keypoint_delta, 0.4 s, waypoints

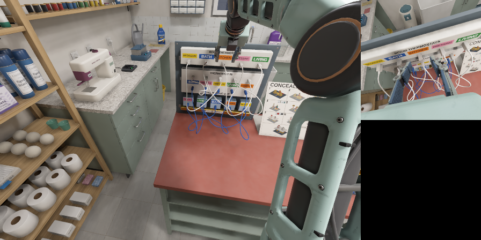R 203 224 706, 12 74 66, 99 -1 -17, 60. Base. Camera 636, 0 64 77, 100 0 0

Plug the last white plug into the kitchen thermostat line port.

R489446439502501500502499500 B500500500
